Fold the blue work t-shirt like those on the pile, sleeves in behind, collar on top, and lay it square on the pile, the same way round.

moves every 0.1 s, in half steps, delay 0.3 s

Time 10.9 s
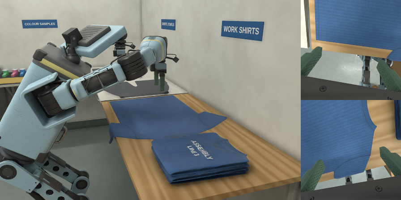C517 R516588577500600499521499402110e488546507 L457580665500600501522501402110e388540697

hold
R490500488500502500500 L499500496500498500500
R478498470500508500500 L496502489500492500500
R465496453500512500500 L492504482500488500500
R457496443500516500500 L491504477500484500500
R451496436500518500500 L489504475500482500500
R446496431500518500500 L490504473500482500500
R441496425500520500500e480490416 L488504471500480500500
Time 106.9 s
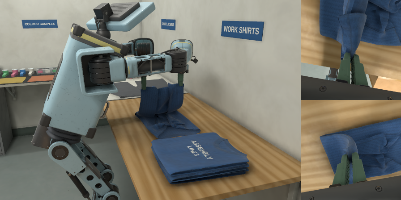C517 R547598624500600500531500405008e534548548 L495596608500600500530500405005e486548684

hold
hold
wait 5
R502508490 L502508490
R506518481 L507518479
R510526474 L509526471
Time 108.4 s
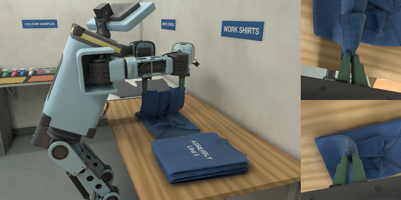C517 R549603618500600500531500405008e536551541 L497602603500600500530500405005e490552678

R513540460 L511540459
R513542460 L514540458
R513542460 L514542458
R514542458 L514542458
R516542456 L512542456
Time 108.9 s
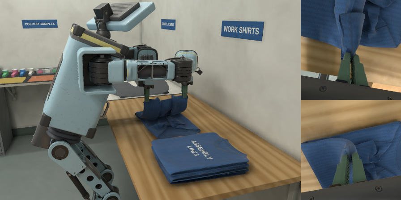C517 R553614608500600500531500405008e539557531 L500612593500600501530501405005e495558667

R516544456 L512542456
R514542458 L512542457
R513540460 L514540458498498500500
R513540460 L511540459
R513540462 L511538461
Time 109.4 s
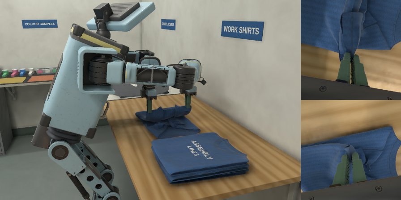C517 R556625597500600500531500405008e539563521 L504624581500600501530501405005e498565655

R512538464 L510536463
R512534466 L512534466
R511532468 L509532467
R510528472 L509530469
R510524476 L508524473
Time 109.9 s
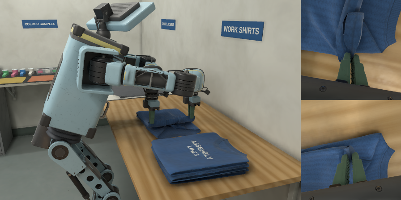C517 R560636586500600500531500405008e539567512 L508634571500600500531500405005e499571645

R507522477 L507520479
R503514486 L503512488
hold
hold
L500500500
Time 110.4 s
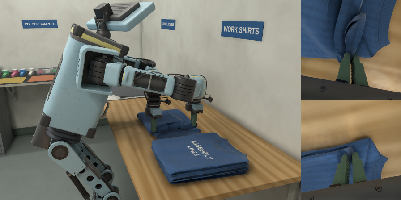C517 R562643579500600500531500405008e538570508 L510641564500600500531500405005e498574638

hold
hold
R502500500500502500510 L500500498500502500513
R502500500500502500520 L500500498500502500523
R500500498 L500500498
R501498496500500500508 L501500496500500500511
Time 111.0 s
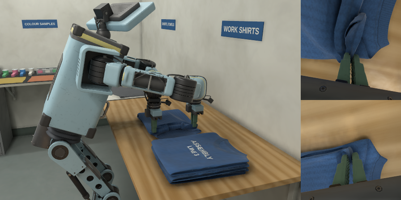C517 R562643579500600500531500405008e538570508 L510641564500600500531500405005e498574638

R502498490 L502498492
R505498487 L505498489
R506502481 L506500481
R507502477 L508502475
R508502473 L508502473
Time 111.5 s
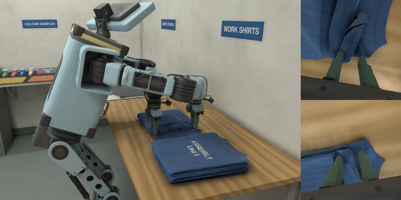C517 R563642578500600500530500405030e538570506 L511641562500600500530500405030e498574636

R508500473 L508500473
R507494477 L507494477
R506486483498500500504 L506486483500500498504
R504468493 L504470493
R500452502500500500504 L499452504500498500508
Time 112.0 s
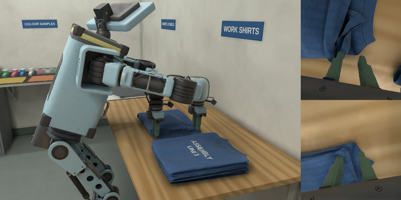C517 R565642571500600500530500405030e537569501 L513640556500600500530500405030e498574629

R494438519 L495438521
R488436536500500500504 L490436537500500500504
R481440555 L485440556
R476450570e510474556 L480450571
R473462582e509478570 L475464583
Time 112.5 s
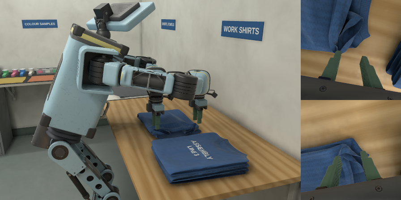C517 R564629574500600500530500405042e538563502 L512628558500600500531500405042e500567633

R472474588 L472474588
R470484590 L474484590
R472486588 L474488590
R472492588 L472494588
R472498588 L473498586
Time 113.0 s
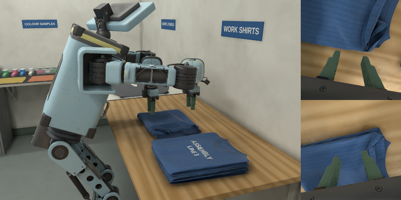C517 R557620595500600500530500405042e540559520 L505618580501600500531500405042e498562656

R474502580 L476500579
R478502569 L480500571
R481500555 L483500558
R486500546 L486502546
R490500535 L488502534
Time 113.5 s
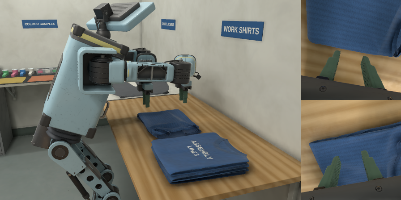C517 R550619617500600500530499405042e536559542 L498617602500600500531500405042e489561678

R492500525 L492500525
R495500513 L497500514
hold
hold
hold
